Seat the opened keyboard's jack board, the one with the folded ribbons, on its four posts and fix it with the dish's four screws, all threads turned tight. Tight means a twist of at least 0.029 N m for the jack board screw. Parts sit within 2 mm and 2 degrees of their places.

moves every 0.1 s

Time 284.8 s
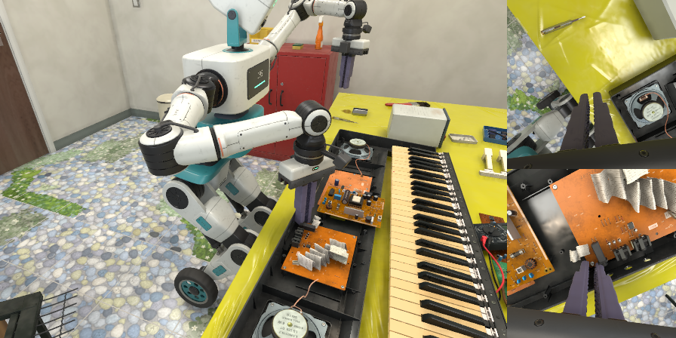C530 R531620403500600500416501446010e458564389 L588577554500600500569500428008e550510618

hold
R500500500
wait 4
R500501500
hold
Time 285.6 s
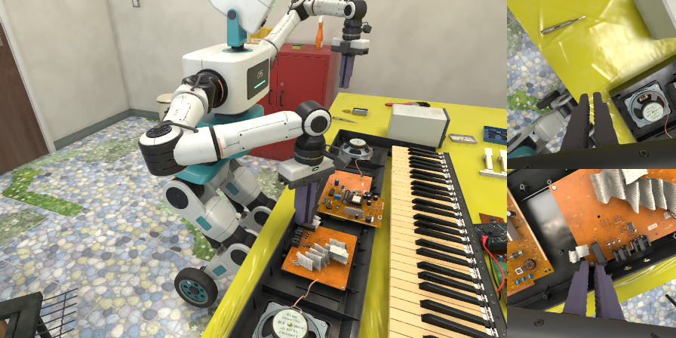C530 R531620402500600500415500447010e457564389 L588577554500600500569500428008e550510618

hold
hold
R501500500500500500496
hold
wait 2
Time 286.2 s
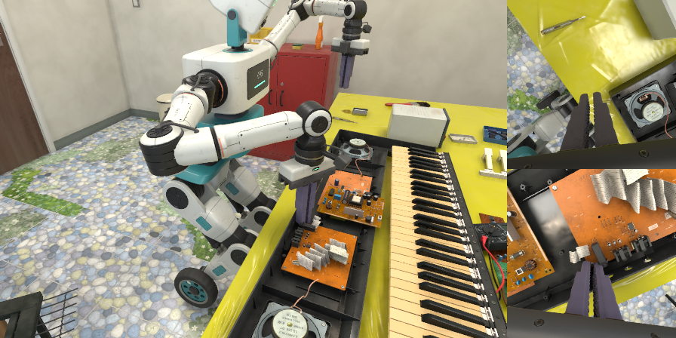C530 R531620402500600500415500447006e458564389 L588577554500600500569500428008e550510618

R501500501500512500500
R502500502500532500500
R503500502500546500500e504499500
R504500502501551500500
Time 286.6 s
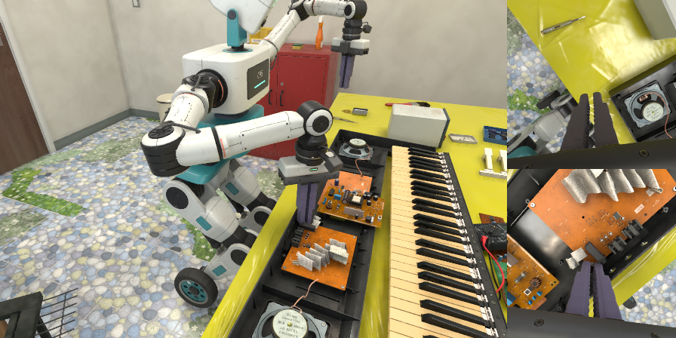C530 R532620403500600500403500476006e459564389 L588577554500600500569500428008e550510618

R503499501501540500500
R502499501500519500500
hold
hold
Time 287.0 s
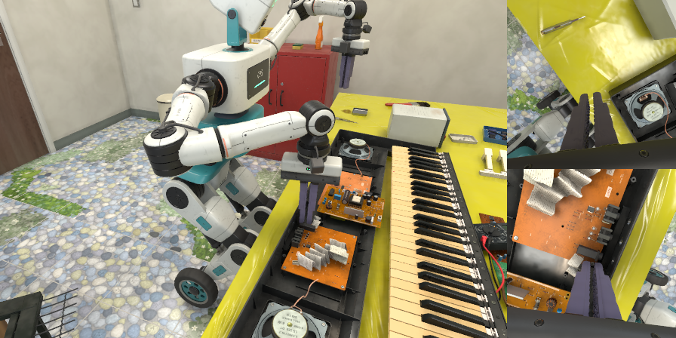C530 R533620403500600500403500523006e460564389 L588577554500600500569500428008e550510618

R500500501500499500510
R500500501500500500504
R500499501501496500500
R499499500501478499500
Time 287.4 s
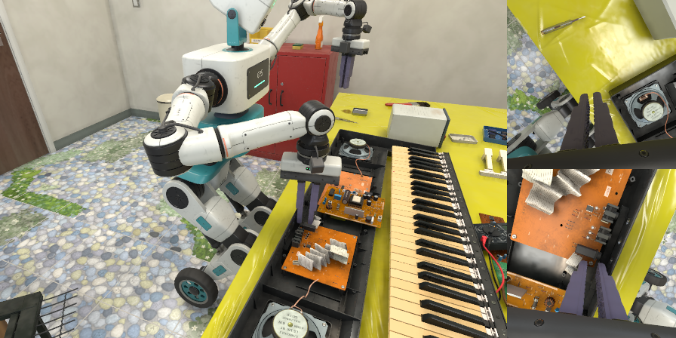C530 R532620403500600500402500522015e460564389 L588577554500600500569500428008e550510618

R499500499500459499500
R497500499499450500500
R496500498499452500500
R497500499500470500500
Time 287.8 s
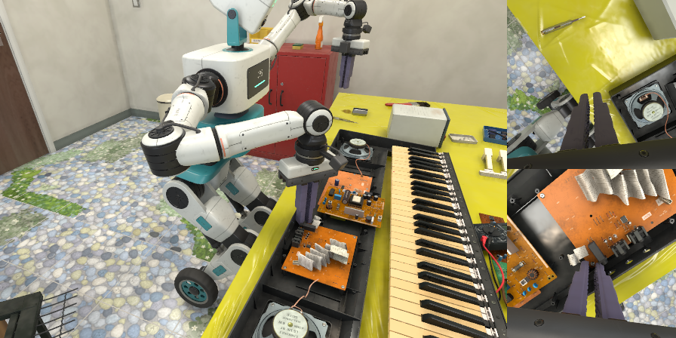C530 R531620403500600500411500454010e458564389 L588577554500600500569500428008e550510618

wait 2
R500500500500500500500
hold
R500500500500500500497
hold
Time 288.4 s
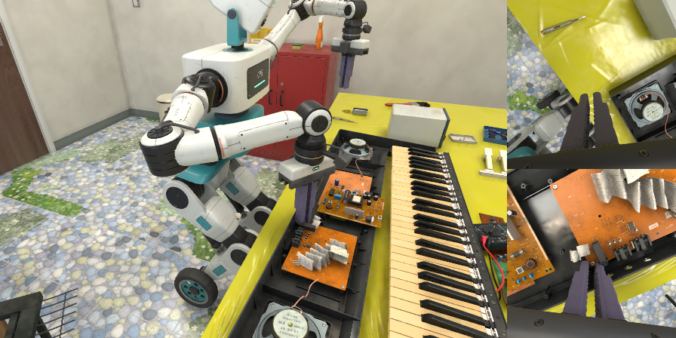C530 R531620403500600500416500446010e458564389 L588577554500600500569500428008e550510618

hold
hold
hold
hold
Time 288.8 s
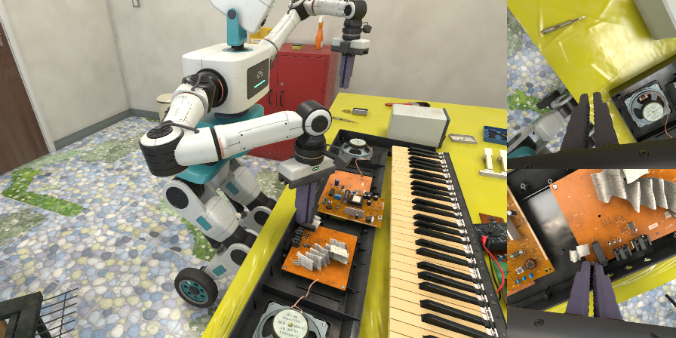C530 R531620403500600500416500446006e458564389 L588577554500600500569500428008e550510618

R500500500500504500500
R502500500500522500497e500497499
R503500501500541500500
R504500501500550500500
